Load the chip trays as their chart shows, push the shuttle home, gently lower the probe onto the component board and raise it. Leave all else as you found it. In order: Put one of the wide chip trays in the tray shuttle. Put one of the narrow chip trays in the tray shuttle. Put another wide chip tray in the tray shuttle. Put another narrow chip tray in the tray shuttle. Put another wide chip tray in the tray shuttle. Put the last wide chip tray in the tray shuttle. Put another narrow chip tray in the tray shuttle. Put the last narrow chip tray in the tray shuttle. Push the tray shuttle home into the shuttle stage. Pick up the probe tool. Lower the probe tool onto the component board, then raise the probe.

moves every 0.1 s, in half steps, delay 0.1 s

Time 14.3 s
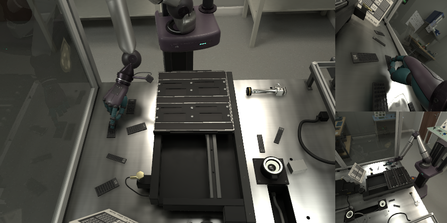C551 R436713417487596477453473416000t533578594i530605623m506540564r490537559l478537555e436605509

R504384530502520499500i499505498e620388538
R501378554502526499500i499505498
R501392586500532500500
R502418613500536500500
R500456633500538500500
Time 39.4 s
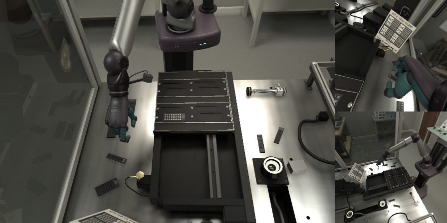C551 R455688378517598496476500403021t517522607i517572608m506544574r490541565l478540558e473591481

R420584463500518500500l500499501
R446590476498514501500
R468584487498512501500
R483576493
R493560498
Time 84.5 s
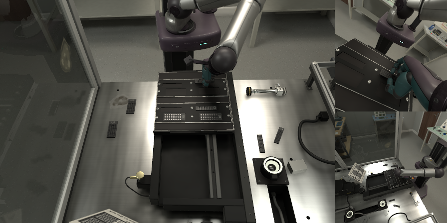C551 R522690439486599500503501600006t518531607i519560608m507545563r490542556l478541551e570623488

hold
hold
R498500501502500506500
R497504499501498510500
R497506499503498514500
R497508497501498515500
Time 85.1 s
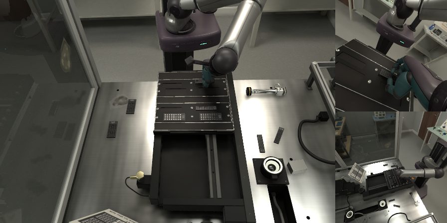C551 R522691439483599500502500600006t518531607i519560608m507545563r490542556l478541551e570623488

R497506499
R497506499500500506500
R498506501
R498508501
hold
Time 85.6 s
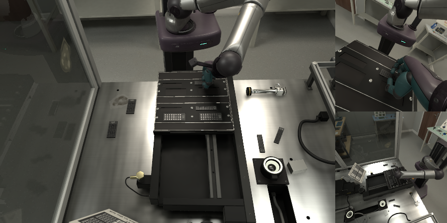C551 R522692439477597501502500600006t518531607i519560608m507545563r490542556l478541551e572626488

hold
hold
Rt500505497i501493497
Rt500502499i500498499
Rt500499500i500501500
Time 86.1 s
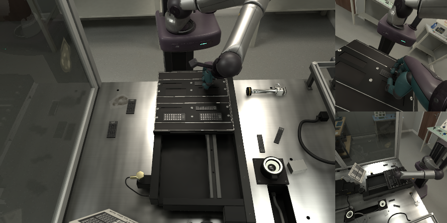C551 R522693439477597501502500600006t518532607i518560608m507545563r490542556l478541551e572627488

Rt500496500i500503500
Ri500504500
Ri500503500
R499496503
R499488503
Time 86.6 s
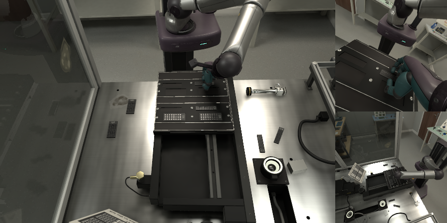C551 R522693439477597501502500600011t518528607i518564608m507545563r490542556l478541551e572627488

R496476501t500499500
R485464501500498500500t500501500m500499505r500500503l500500503
R468460500500492500500i499501500m500500506r500499504l500499503
R434464497500478500500m500500506r500498507l501498506
R401474493499464498500m500500505l500499503e484482489
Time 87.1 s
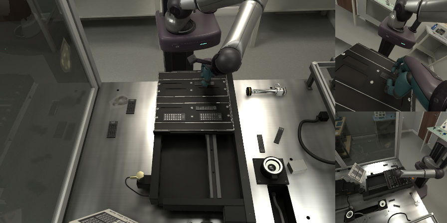C551 R519688439477597500500500600011t518528607i518564608m507545568r490541560l478541554e571624489

R375482491499450498500t500501499i500500499m500499505r500501503l500500503
R365490488501438497500r500500502l500500502
R364492490502432499500r500500502
R368496491502428499500
R375496491500426500500l501500501
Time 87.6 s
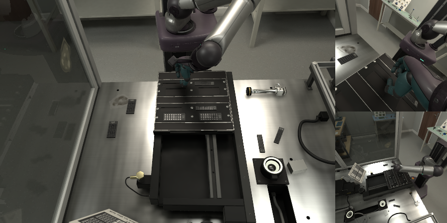C551 R496685436481598493465500594010t518529606i518565608m507544574r490541565l478540558e567620487

R379500490500426500500
R383502490500426500500
R383508490500426500500l500499501
R383516490502426499500
R381526491502426499500
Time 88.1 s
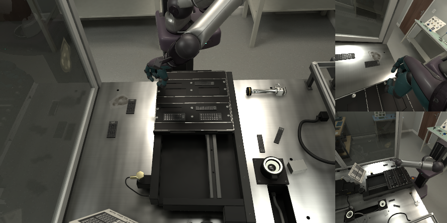C551 R476686434487598486428500569010t518530606i518565608m507544574r490541566l479539559e562612487

R385540490500428500500
R389554490500430500500
R405572492500436500500
R422584494501442502500
R448588496501454502500
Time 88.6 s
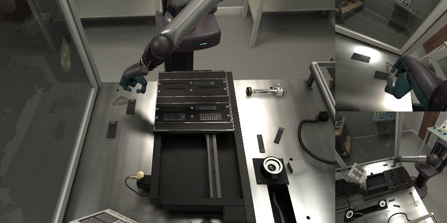C551 R453695431496599483403501525010t518530606i518565608m507544574r490541566l478539560e547602481

R468582498498464501500
R485568501498478501500
R494552502
R499534503
R499518503
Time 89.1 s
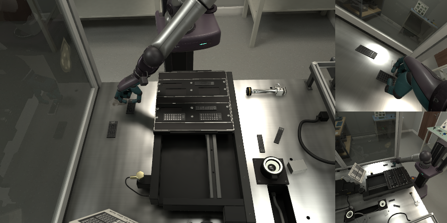C551 R447710431499599483400500505010t518530606i518565608m507544574r490541566l478539560e535601472

hold
hold
hold
Rt499493500i499506500
Rt497489501i498513500
Rt498489502
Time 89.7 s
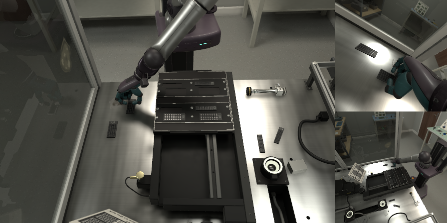C551 R447711431499598483400500505012t518528606i517566608m507544574r490541566l478539560e535602471

Rt498493501
Rt500497500
hold
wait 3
R498502501
R498506501
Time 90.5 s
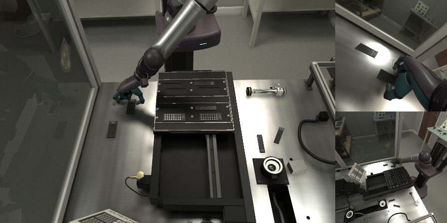C551 R447711431499598483400500505029t516517607i516578608m507544574r490541566l478539560e535602471

R498510501
R498512501500498500500
R498512501
R498512501
R498512501
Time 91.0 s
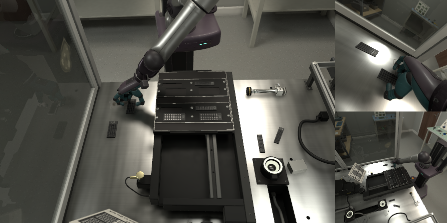C551 R447713431499598483400500504029t516517607i516578608m507544574r490541566l478539560e534603470

R498512501
R498510501
R501510502
R501510502
R501510502
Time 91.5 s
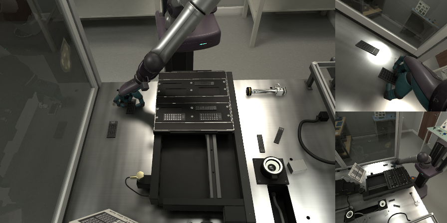C551 R447715430499598483400500504029t516517607i516578608m507544574r490541566l478539560e534604468

R499500503
hold
Rt500499500
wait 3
Rt500503500i500495500
Rt501505500i501495500
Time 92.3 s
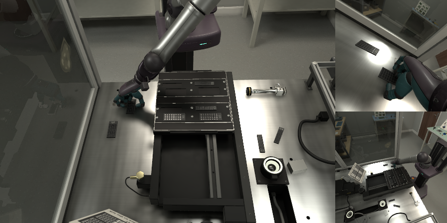C551 R447715430499598483400500504029t516517607i516578608m507544574r490541566l478539560e534604468

Ri501495500
Rt501504500i501495500
Rt500502500i500495500
Ri500495500
Rt500501500i501495500
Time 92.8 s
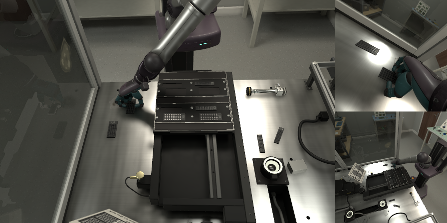C551 R447716430499598483400500504019t517523607i517569608m507544574r490541566l478539560e534605468

Rt500504500i500499500
Rt500502499i500498499l501500499
Rt500503498i500497498m500500498r500500498l501501498
Rm500500497r500500497l501500497
Rt500504499i501494498m500500497r500500497
Rt500504499i501493498m500500497r500500497l500500498
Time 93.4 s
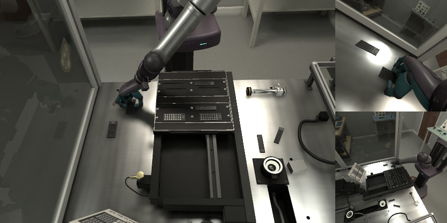C551 R447716430499598483400500504017t517524606i517568608m507544571r490541563l479539557e534605468

R501496502t500505499m500500497r500500497l500500498
R501492502t500506498i501492497m500500497l500501498
R501478502500502500500m500500497r500501497l501501498
R501462502500506500500t500507497i501491496m500500497l501501498
R507434502500516500500
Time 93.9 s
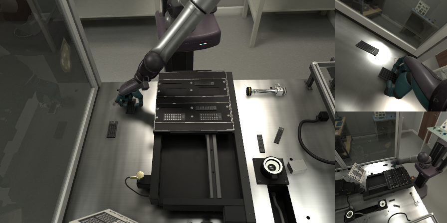C551 R448714431499599483400500505017t517524607i517567608m507544567r490541559l479540554e534604469

R517412501498526501500m500500497r500501498l500501498
R540396499498542501500
R565394499498554501500
R588406498498562501500m500501499r500501498l500501499
R603424500498566501500
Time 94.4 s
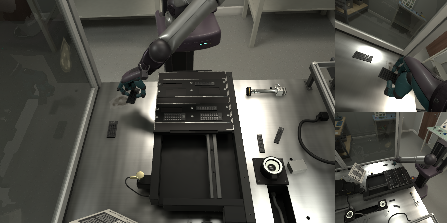C551 R452699430496598482403500523016t517524607i517567608m507544563r490542557l479541552e546603478

R609444500498566501500
R611460499498568501500
R611474499498568501500
R611484499500568500500
R611494499500568500500
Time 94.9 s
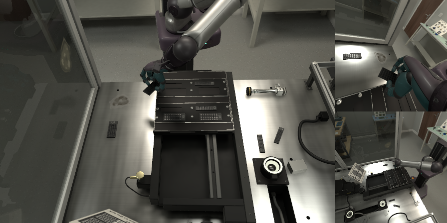C551 R475687430486598485425500566017t517524607i517567608m507545563r490543556l478542551e561613484

R611498499500568500500
R615500498500568500500
R617502497500568500500
R621504498500566500500
R621504498500564500500
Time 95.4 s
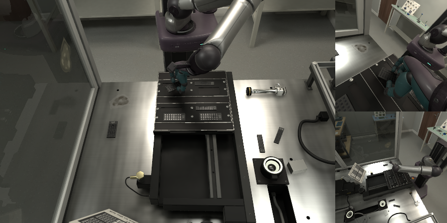C551 R497686430480598491462500593017t517524607i517567608m507545563r490543556l478542551e566621484

R620506498500558500500
R611506499500550500500
R597510500502540499500
R580512501502530499500
R557518500
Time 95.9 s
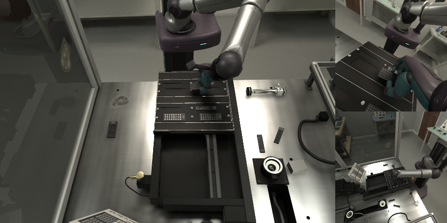C551 R519687429477597499496500600017t517524607i517567608m507545563r490543556l478542551e568626483

R536522501499510498500
R517518501
R507510502
hold
hold
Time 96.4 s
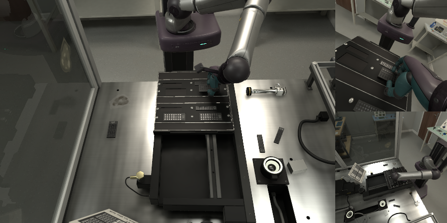C551 R525690429477597500502500600017t517524607i517567608m507545563r490543556l478542551e569628483

R498500501
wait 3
R498504501501500502500
R498508501500500506500
R497510499
R496510501
hold
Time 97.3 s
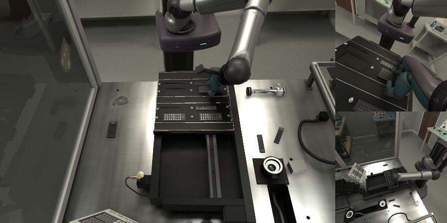C551 R526692429475597501503500600017t517524607i517567608m507545563r490543556l478542551e569629482

R496506501
hold
hold
hold
R499498503
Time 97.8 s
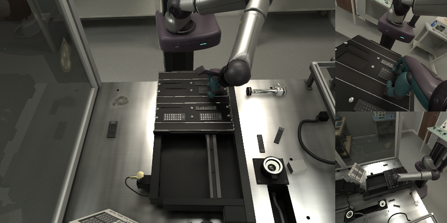C551 R525693429475597501502500600017t517524607i517567608m507545563r490543556l478542551e570630482

hold
hold
Rt500504498i501495498
Rt499500500i500499500
Rt500498500i500502500
Rt500496501i500504500
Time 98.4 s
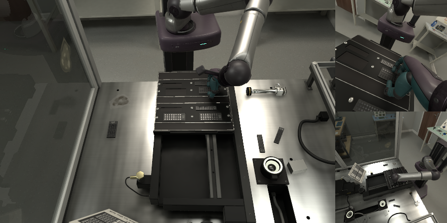C551 R525693429475597500502500600017t517524607i517567608m507545563r490543556l478542551e570630482

Rt500497500i499505500m500500501r500500501l500500501
Rt500499500m500499505r500500503l500498503
R498494501t500501499i500501500m500499506r500499504
R498482501m500500506l500499502
R491470499500498500500m500500504l500500502e497494499
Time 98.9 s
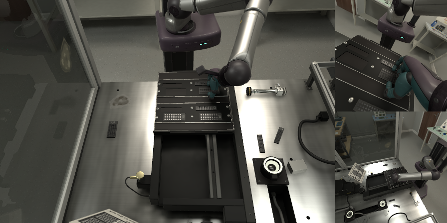C551 R525693429475597500502500600022t517521607i517572608m507544567r490542559l478540553e570630482

R480460496500496500500m500500504r500500502
R454462490500490500500m500499503l500500502
R422468482499480498500m500500503r500500502
R390480473499466498500r500500502l500500502
R365486467501454497500
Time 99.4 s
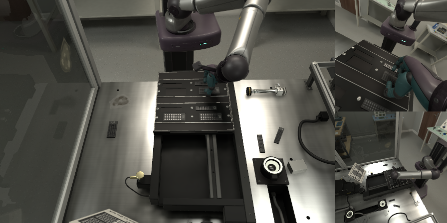C551 R520687427475597499498500600021t517522607i517572608m507543573r490542562l478540556e568627481

R351492463501444497500r500500502l501500502
R348494462501436497500e467488469
R349496464501430497500r500500502e468486475
R353496464501428497500r500499501l500499501
R358498465502428499500
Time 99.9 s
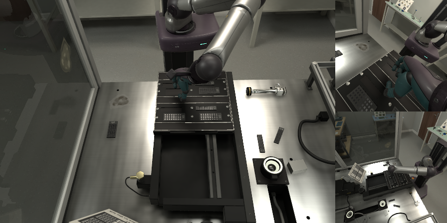C551 R493685420479597491463500593021t517522607i517572608m507544574r490542565l479540558e561624475

R362498464502428499500r500499501
R362500466502428499500
R362502466502428499500
R360508464502428499500
R359518462502428499500
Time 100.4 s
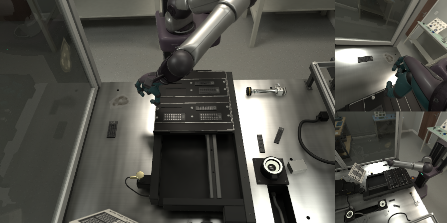C551 R467685412487598485424500565021t517522607i517572608m507544574r490540566l478539559e552618470

R359532462500428500500
R364550465500432500500
R380568468500438500500
R403584475500448500500
R433590482500458500500
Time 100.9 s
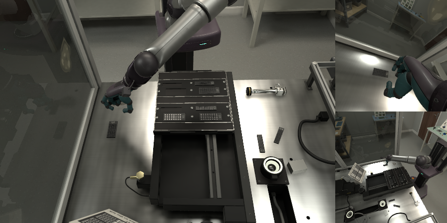C551 R443690405495598483404500528021t517522607i517572608m507544574r490540566l478539559e534611463

R459588490498468501500
R480576496498478501500
R492562501
R498542501498494501500
R499524503
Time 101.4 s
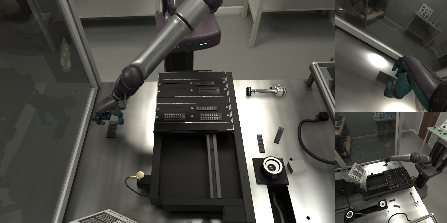C551 R432708402500599483400500502021t517522607i517572608m507544574r490540566l478539559e522612457

hold
hold
hold
hold
R501502502t499494500i499505499
R501506502
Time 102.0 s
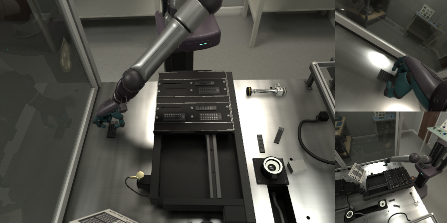C551 R432711402500598482400500501021t517522607i517572608m507544574r490540566l478539559e522614456

R501510502500498500500t499496500
R499512503
R499512503
R499512503
R501512502
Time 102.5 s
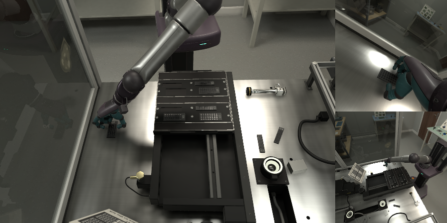C551 R432713402500598482400500500029t516517607i516577607m507544574r490540566l478539559e521614455

R501512502
R500510500
R498510501
R498508501
R499508503
